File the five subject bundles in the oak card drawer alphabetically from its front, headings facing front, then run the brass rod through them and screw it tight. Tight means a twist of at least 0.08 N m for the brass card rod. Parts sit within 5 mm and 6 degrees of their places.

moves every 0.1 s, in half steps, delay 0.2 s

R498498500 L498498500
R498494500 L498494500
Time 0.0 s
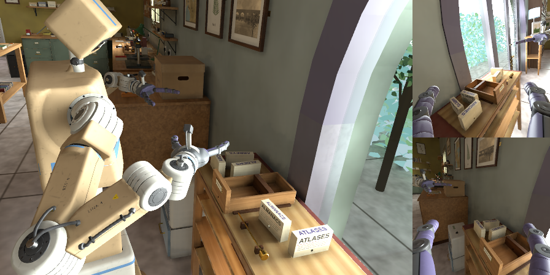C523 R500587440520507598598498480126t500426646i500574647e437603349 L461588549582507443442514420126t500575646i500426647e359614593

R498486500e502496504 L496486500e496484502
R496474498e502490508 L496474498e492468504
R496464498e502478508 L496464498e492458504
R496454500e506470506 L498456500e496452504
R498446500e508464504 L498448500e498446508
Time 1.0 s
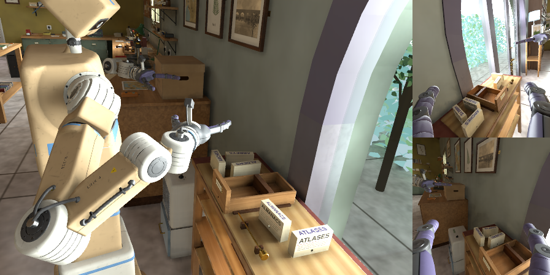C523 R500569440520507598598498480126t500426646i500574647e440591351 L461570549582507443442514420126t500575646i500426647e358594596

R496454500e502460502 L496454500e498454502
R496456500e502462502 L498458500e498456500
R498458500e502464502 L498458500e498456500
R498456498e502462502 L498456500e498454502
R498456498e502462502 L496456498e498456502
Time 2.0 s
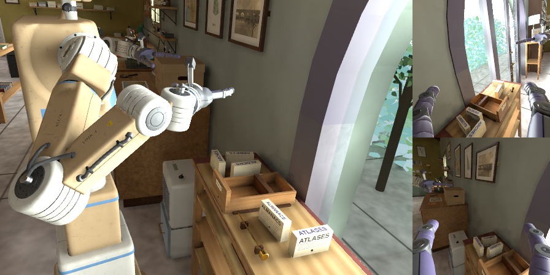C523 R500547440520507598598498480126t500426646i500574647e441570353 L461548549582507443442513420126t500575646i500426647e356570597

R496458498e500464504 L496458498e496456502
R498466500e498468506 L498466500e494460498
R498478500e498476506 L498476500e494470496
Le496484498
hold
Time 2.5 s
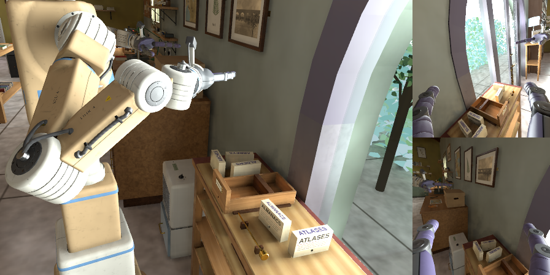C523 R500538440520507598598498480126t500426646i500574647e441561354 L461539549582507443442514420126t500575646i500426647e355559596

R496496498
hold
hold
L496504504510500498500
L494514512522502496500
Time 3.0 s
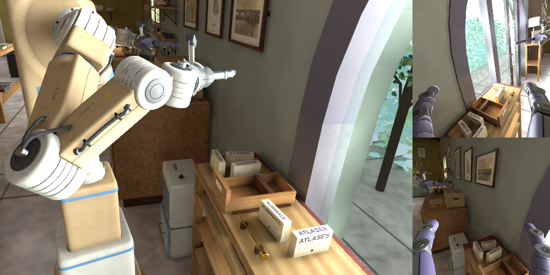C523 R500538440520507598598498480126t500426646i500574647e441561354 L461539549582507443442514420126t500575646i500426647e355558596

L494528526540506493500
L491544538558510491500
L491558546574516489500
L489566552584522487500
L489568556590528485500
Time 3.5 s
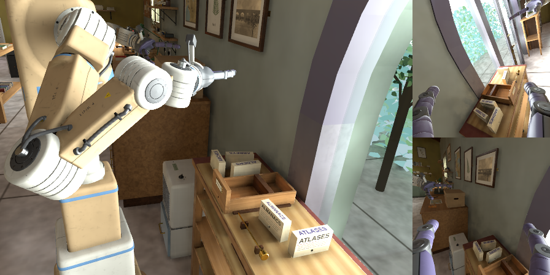C523 R500538440520507598598498480126t500426646i500574647e441561354 L460549557579525444439549438126t500575646i500426647e353550601

L489570556588534487500
L489572558586540491500
L491570556584546493500
L491570556582552495500
L491570554576558497500
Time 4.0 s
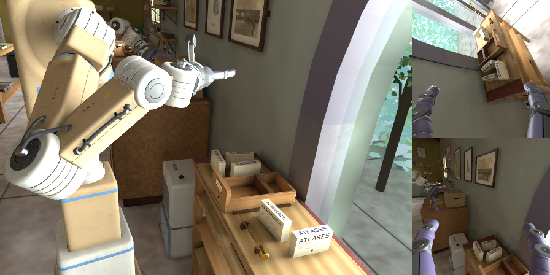C523 R500538440520507598598498480126t500426646i500574647e441561354 L458570573566559453439578514126t500575646i500426647e359539607

L489570552572562499500e556478515
L491572552570566501500e552466515
L491570554566568505500e560462513
L491572554562572509500e568464509
L491572554558576511500e570464505
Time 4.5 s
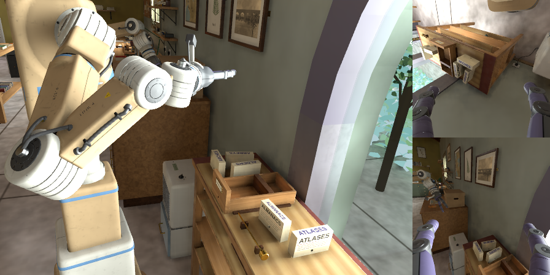C523 R500537440520507598598498480126t500426646i500574647e441561354 L456590588543584468472546584126t500575646i500426647e373534610

L493572552552578513500e574472499
L493574554546582517500e582482491
L493572552542582521500e586494483
L493564544534574520500e582504479
L495554536526562520500
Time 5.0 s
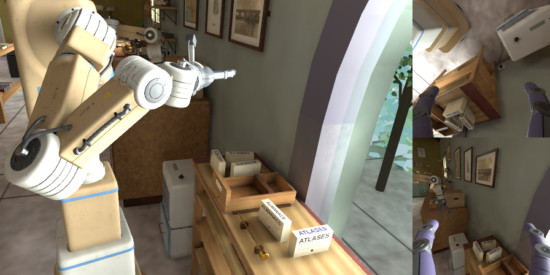C523 R500537440520507598598498480126t500426646i500574647e440561354 L453611604514598488539505592126t500575646i500426647e392528609

L498538524518544514500
L498524514512528510500
L498510504506512504500
hold
hold
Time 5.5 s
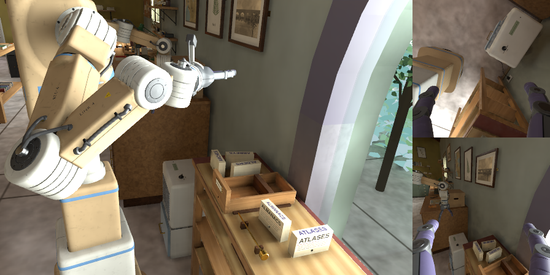C523 R500538440520507598598498480126t500426646i500574647e440561354 L452620611500600500569500572126t500575646i500426647e404529604

L498498498500500500500
hold
L498498498
B501500494
B502501483
B504501471
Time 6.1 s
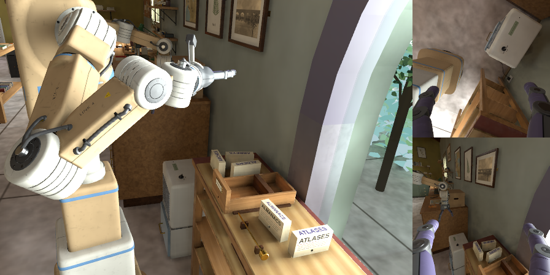C523 R500538440520507598598498480126t500426646i500574647e440561354 L453621611500600500570500572126t500575646i500426647e405530604

B506501459
B507501449
B508501440
B509502433
B511502426
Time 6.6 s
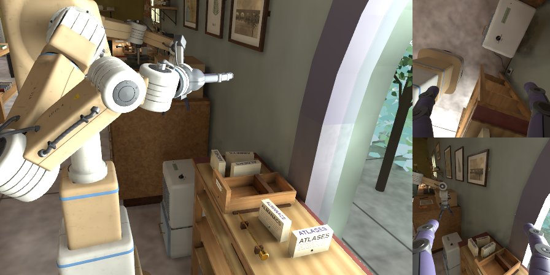C523 R497538428534507594594498466126t500426646i500574647e422561351 L474621604500600500579500561126t500575646i500426647e429530604

B511502424
B511502422
B511502422
B510501427
B510501430
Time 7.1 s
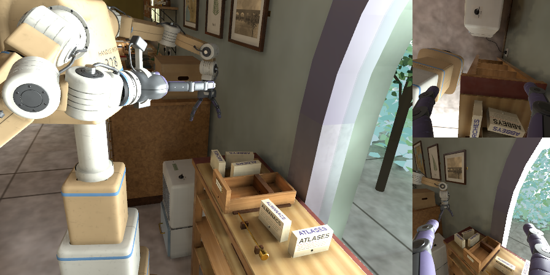C523 R485537407559507581581498441126t500426646i500574647e392561354 L513621582500600500593500537126t500575646i500426647e470530594

B509502436
L498498500 B507502446
B506501454
B505501466
B503501478
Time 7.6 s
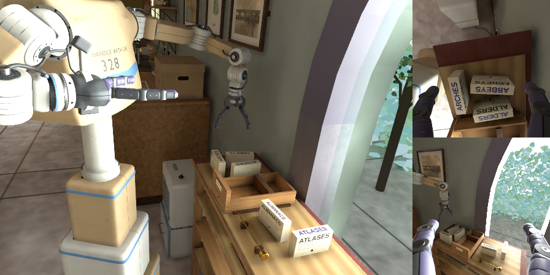C523 R471538392576507565565498424126t500426646i500574647e369561361 L539621555500600500599500514126t500575646i500426647e499530579

B501500490
hold
hold
hold
hold
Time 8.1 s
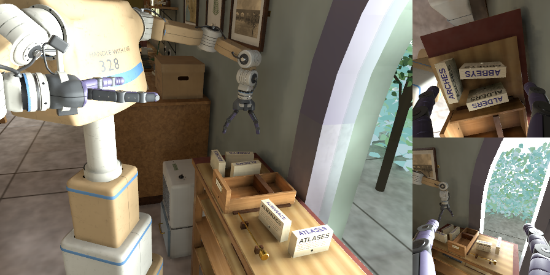C523 R467537389579507560561498420126t500426646i500574647e365561363 L544621548500600500600500508126t500575646i500426647e503530575

L502510496
L504526494
L504548494
L502564496
L498574498
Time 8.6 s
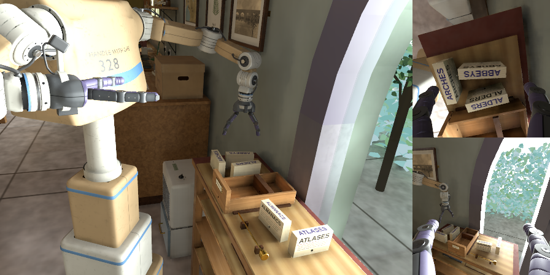C523 R468538389579507560561498421126t500426646i500574647e365561363 L545625547500600500600500509126t500575646i500426647e504533572

L498572500500498498500
L498562502
L498550502
L498532502
L498516500
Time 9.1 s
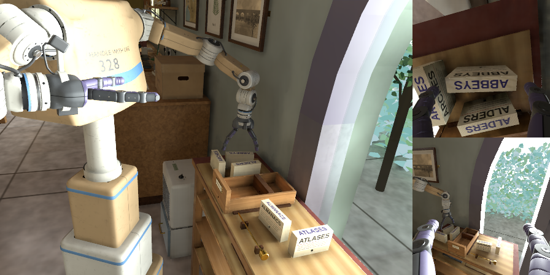C523 R468538389579507560561498421126t500426646i500574647e365561363 L545643547499600500600501510126t500575646i500426647e504544563

L498506500
hold
hold
hold
hold
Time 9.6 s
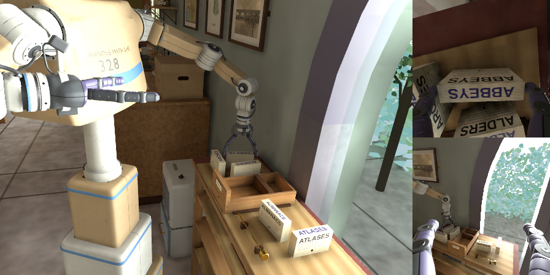C523 R467538389579507560561498421126t500426646i500574647e365561363 L545647547500600500600500509126t500575646i500426647e504545562

hold
L496494502
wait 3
Lt500495500i500505500
hold
Lt500495500i500505500
Li500499500
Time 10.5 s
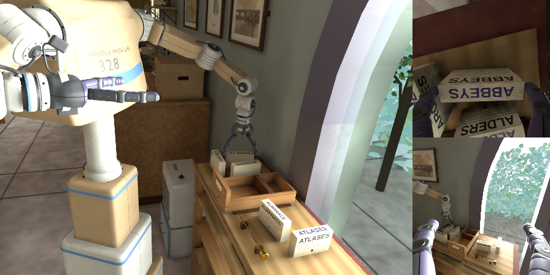C523 R468538389579507560561498421126t500426646i500574647e365561363 L545647547500600500600500509124t500571646i500430647e504545563

Lt500492503i500514504
Lt500482504i500530505
Lt500474505i500542504
Lt500474504i500540503
L498490502t500473503i500540502
L498476502
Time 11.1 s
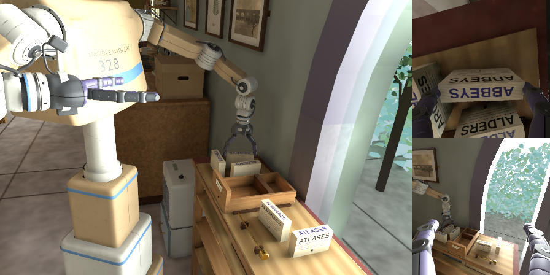C523 R467538389579507560561498421126t500426646i500574647e365561363 L545647547500600500600500509119t500568647i500433648e503545563

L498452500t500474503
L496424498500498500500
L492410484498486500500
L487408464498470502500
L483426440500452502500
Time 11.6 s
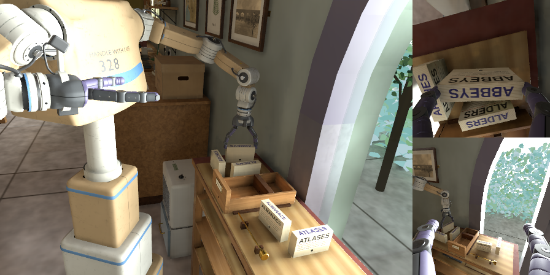C523 R468537389579507560561498421126t500426646i500574647e365561363 L545633545501600500599499514119t500568647i500432647e504537570

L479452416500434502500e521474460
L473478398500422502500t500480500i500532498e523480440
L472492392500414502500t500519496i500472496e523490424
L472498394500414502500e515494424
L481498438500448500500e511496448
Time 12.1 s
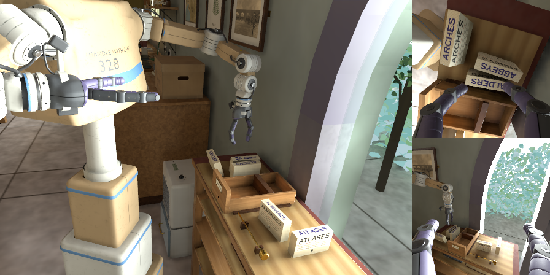C523 R468537389579507560561498421126t500426646i500574647e365561363 L539622523501600500573500568059t500544649i500469649e508531560

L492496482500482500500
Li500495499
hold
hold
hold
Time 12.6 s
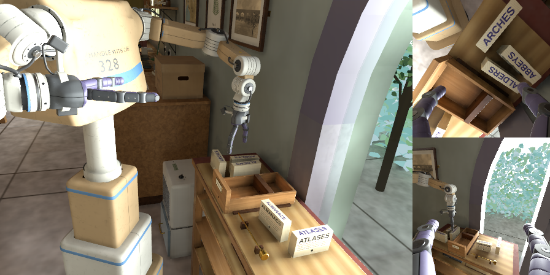C523 R467537389579507560561498421126t500426646i500574647e365561363 L537622514500600500555500583111t500564646i500437646e509531554

hold
L502500510500506500500i500499500
L508504520500516500500t500509500i500490500
L515512536500530500500
L521518550500544500500
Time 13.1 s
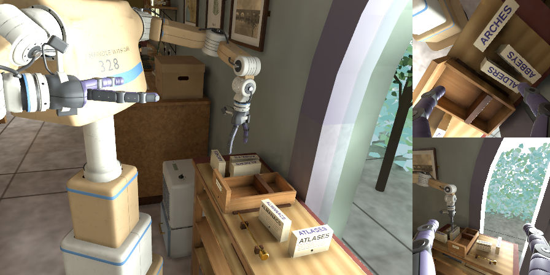C523 R467538388579507560561498421126t500426646i500574647e365561363 L538623516500600500559500580116t500566646i500434647e509531555

L529522564498558500500t500503500
L535526575498568500500
L533524568500562498500
L527520558500552498500
L519514540500538498500
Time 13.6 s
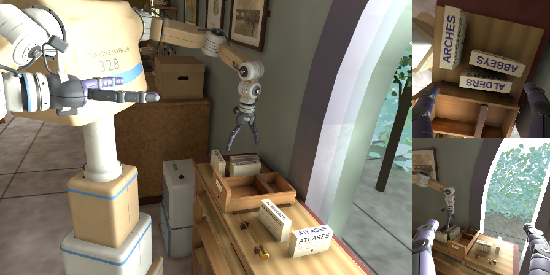C523 R468538389579507560561498421126t500426646i500574647e365561363 L546629532499600500591501541126t500575646i500426646e508531559

L510506522500522498500
L502500512
L498498506
L498498502500500500500
hold
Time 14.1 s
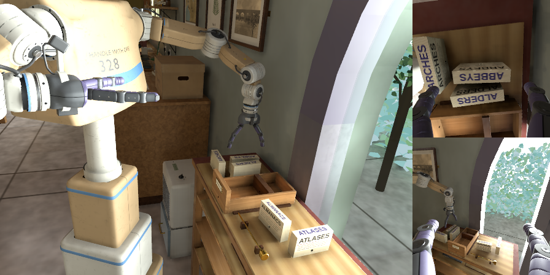C523 R467538389579507560561498421126t500426646i500574647e365561363 L549632538500600500597500522126t500575646i500426646e508532559

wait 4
L496498502
hold
hold
hold
L498508504
L498522504
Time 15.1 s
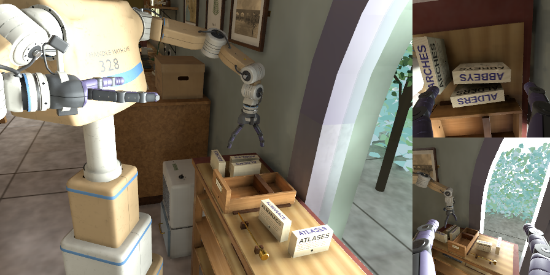C523 R467538389579507560561498421126t500426646i500574647e365561363 L549632538500600500598500522126t500575646i500426646e508532559

L500540502
L498554500
L498552500
L498542502
L498526502
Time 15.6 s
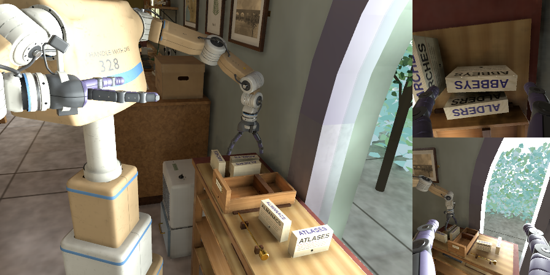C523 R468538389579507560561498421126t500426646i500574647e365561363 L549643538499600500598501522126t500575646i500426646e507541552

L498512502
L498504502
hold
hold
hold
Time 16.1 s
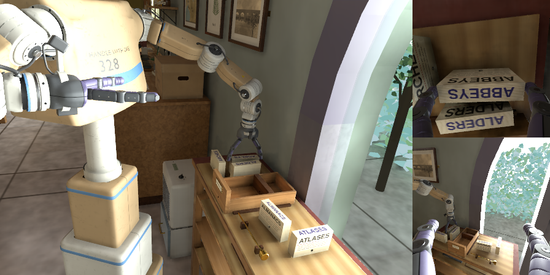C523 R467538389579507560561498421126t500426646i500574647e365561363 L550648538500600500598500522126t500575646i500426646e506544549

Lt500495500i500505500
hold
Lt500495500i500505500
Lt500496500i500499500
Lt500496502i500509503
Lt500487504i500525505
Lt500477504i500541504
Lt500474504i500542503
L498490502t500474503i500541502
L496478502
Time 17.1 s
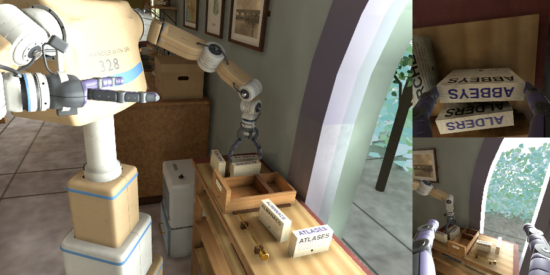C523 R467538388579507560561498421126t500426646i500574647e365561363 L550647538500600500598500522119t500568647i500432647e506544549

L496456502
L496434500
L492414490500490500500
L486404476500476502500
L479410456500460502500
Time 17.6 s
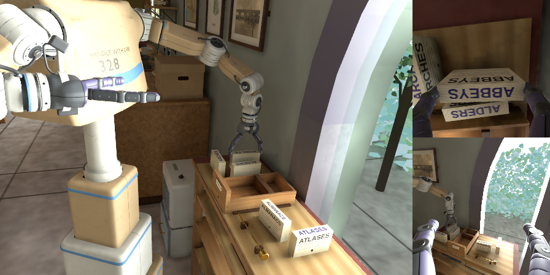C523 R468538389579507560561498421126t500426646i500574647e365561363 L549637538500600500597500523119t500568647i500432647e508534558

L473424432500442502500e508464486
L467448416500430502500e508480466
L465470405500422502500e509488446
L463488403500418502500e507496436
L461496401498414500500e507498430
